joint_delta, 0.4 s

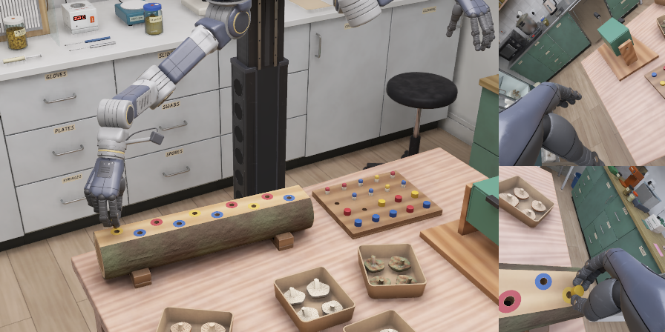R joints 70 68 -47 44 45 -62 -3, 496 -709 1006, 0 0 -100, 79 -61 0, 12, tips 15 32 124, 24 59 125, 6 60 125, -10 42 57, -22 41 52. L joints -28 104 62 104 -74 -104 -71, 458 318 1237, 0 0 -100, -100 0 0, 96, tips 15 12 123, 21 -106 124, 4 -106 125, -13 -107 122, -28 -104 102. Torso joints 654. Base. Camera 1801 -1053 1915, -76 40 -51, 47 88 -1

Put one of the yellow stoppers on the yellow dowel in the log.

R499481499495494521495488t499506498i500497499m500497499r500500500l501500500 B500500500
